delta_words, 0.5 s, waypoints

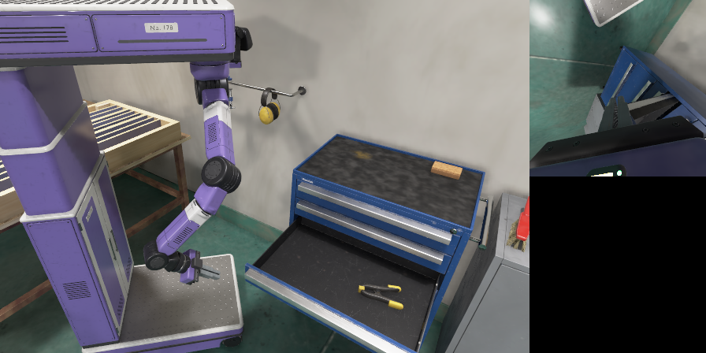R -172 972 873, 68 68 29, -7 -34 94, 4. Camera 1015, 1 52 85, 100 -1 0

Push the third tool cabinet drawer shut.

R right 70 up 2 near 97 tipnear 11 ccw 4 tipright 7 close 4
